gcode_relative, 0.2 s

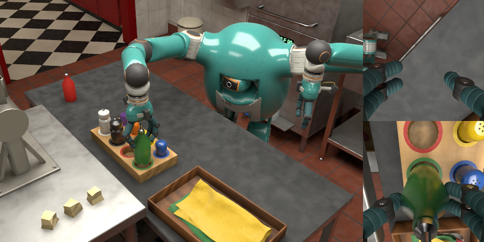R 662 -212 136, 1 0 -100, -87 50 -1, 48, tips 0 -32 145, 12 32 146, -12 33 146. L 437 268 185, 1 0 -100, 98 17 1, 49, tips 0 34 145, 12 -33 146, -12 -33 146. Base. Camera 1552 228 902, -78 -26 -57, -33 95 0

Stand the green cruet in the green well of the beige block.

T1 G91 G1 X-0.2 Y0.2 Z-2.5 A0.0 B0.0 C0.0 S32.9
T2 G91 G1 X0.0 Y0.0 Z0.0 A0.0 B0.0 C0.0 S49.4
